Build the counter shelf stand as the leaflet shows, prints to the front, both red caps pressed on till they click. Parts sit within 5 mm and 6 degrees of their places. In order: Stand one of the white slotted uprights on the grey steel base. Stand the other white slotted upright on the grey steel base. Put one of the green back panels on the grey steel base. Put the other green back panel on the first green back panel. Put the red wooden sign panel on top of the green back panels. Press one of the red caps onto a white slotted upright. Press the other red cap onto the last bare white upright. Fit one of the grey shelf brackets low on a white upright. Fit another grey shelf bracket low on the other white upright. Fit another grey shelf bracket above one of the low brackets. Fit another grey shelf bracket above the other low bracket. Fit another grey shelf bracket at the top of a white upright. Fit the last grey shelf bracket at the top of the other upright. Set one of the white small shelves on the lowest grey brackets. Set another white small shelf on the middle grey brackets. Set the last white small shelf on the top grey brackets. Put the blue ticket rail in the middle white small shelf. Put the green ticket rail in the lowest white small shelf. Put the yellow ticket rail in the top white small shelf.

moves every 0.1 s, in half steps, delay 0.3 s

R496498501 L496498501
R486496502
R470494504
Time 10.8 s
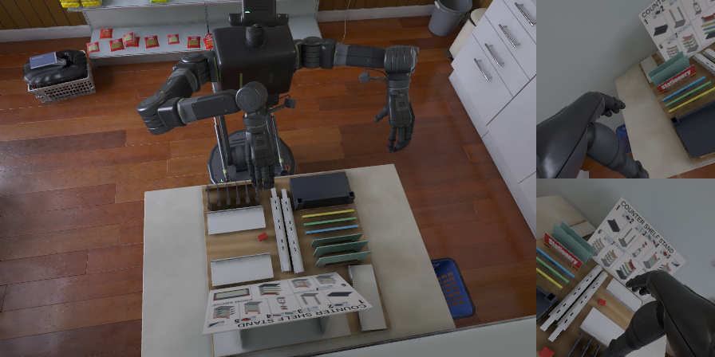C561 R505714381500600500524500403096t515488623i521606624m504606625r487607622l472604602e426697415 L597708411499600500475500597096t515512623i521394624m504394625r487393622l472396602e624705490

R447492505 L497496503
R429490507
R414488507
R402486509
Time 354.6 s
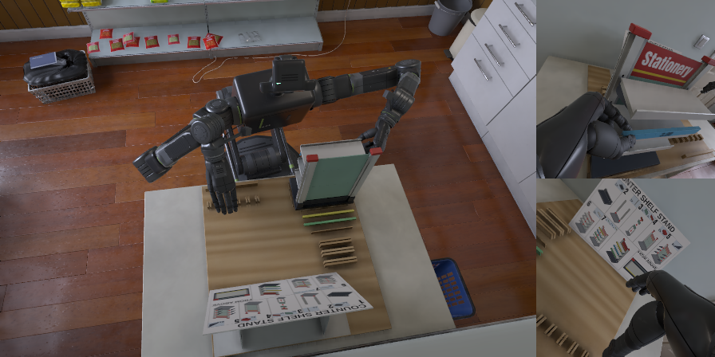C561 R478733370500600500532500405096t515488623i521606624m504606625r487607622l472604602e414740398 L580736414416553485480496598000t516462624i516445625m507455563r490457555l478458550e648740511

L499508503499500498500
L499504503502500493500
L497500503503500489500
L497498503503500489500
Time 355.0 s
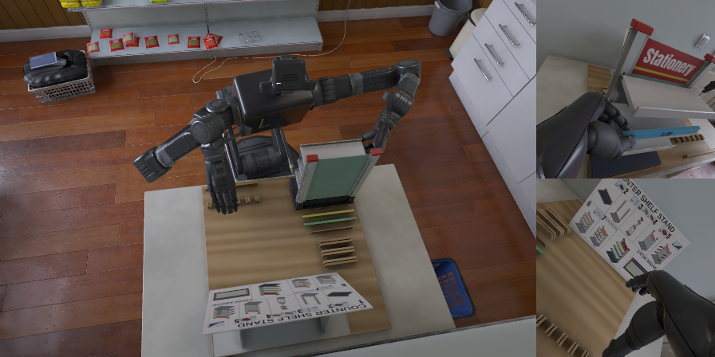C561 R478733370500600500532500405096t515488623i521606624m504606625r487607622l472604602e414740398 L580738413416553485480496598000t516463624i516445625m507455563r490457555l478458550e648741511

L497498503501500489500
hold
hold
hold
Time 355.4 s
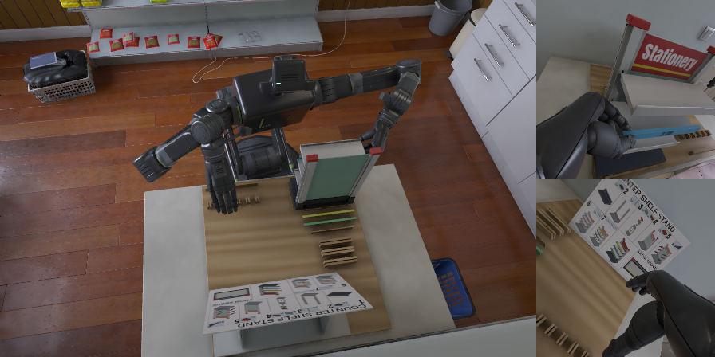C561 R478733370500600500532500405096t515488623i521606624m504606625r487607622l472604602e414740398 L580738414421559486480496598000t516463624i516445625m507455563r490457555l478458550e648739510

hold
Lt500494498i501507498
L498496501t500501500i500501500
Li500499500
Lt500501500i500498500
Lt500501500i500498500
Lt500502500i499497500
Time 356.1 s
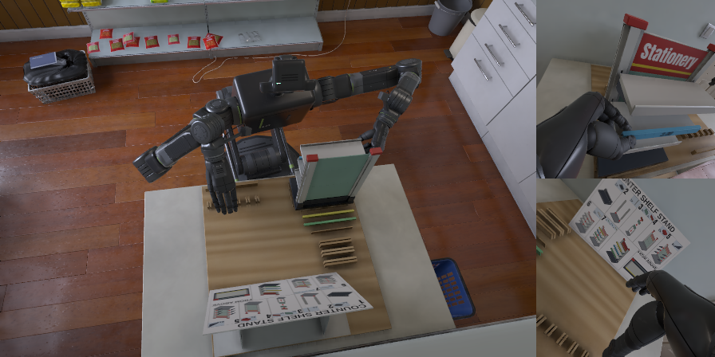C561 R478733370500600500532500405096t515488623i521606624m504606625r487607622l472604602e414740398 L580738413421560486480497598000t515464625i516444626m507455563r490457555l478458550e648738510

Lt500503500
L499498503t500502500i499497500m500500502r500501502l500501501
Li500498500r500501504l500501503
Lm500501507r500502507l501502506
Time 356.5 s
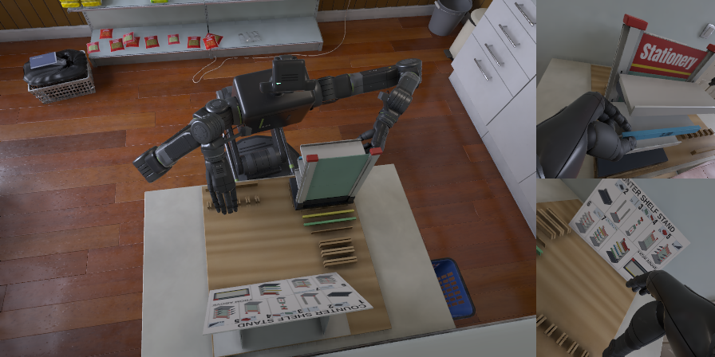C561 R478733370500600500532500405096t515488623i521606624m504606625r487607622l472604602e414740398 L580738413421560486480497598003t515466625i516441626m507455563r490457555l478458550e648738510

Lm500500505
Lm500499504r500500504l500500503
Lm500500502r500500502l500500502
Lm499500502r500500502
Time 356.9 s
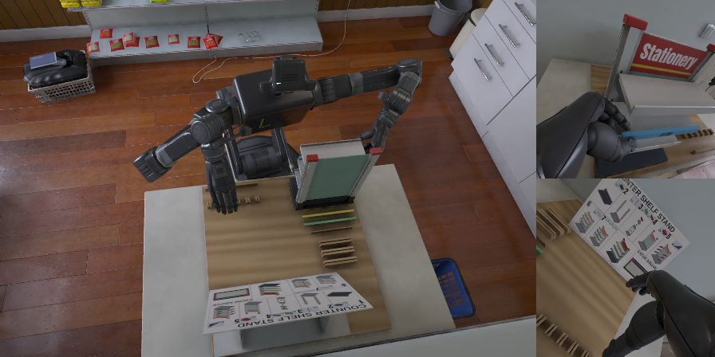C561 R478733370500600500532500405096t515488623i521606624m504606625r487607622l472604602e414740398 L580738413421560486480497598005t515467625i516439626m507456569r490459562l479460556e648738510

Lm499500502r500500502l500500502
L501496502m500500502r500500502
L505492503l500500501
L510486505m500500501r500501501
L521482506m500501501
L532478506l501501501
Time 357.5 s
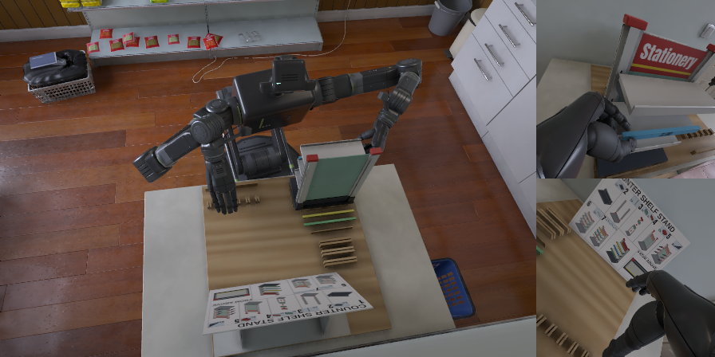C561 R478733370500600500532500405096t515488623i521606624m504606625r487607622l472604602e414740398 L580738414421560486480497598005t515467625i516439626m506456572r490459566l478460559e648738510

L545480508m500501501
L554482510m500500501
L554486512
L556488511
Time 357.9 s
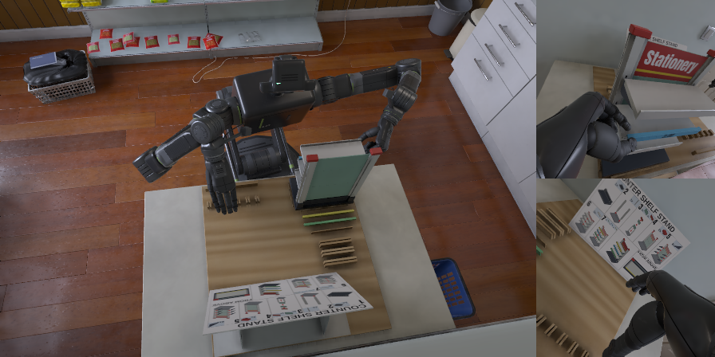C561 R478733370500600500532500405096t515488623i521606624m504606625r487607622l472604602e414740398 L585734414421560486480497598005t515467625i516439626m506457574r490460566l479461560e648739511

L564500502501500497500
L573514486503500497500
L566536457505502496500
L551554431
